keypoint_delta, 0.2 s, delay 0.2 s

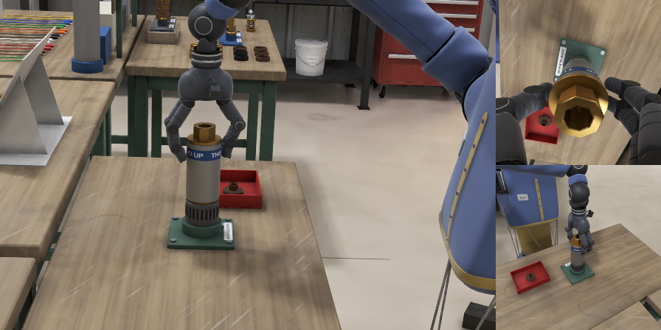R -65 553 1621, 0 100 0, -97 0 -23, 72, tips 0 -47 176, 15 48 178, -15 47 178. Camera 750, 2 34 94, 100 -5 0

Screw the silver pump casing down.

R502499499503500501495499498t500498500i500500500m500500500
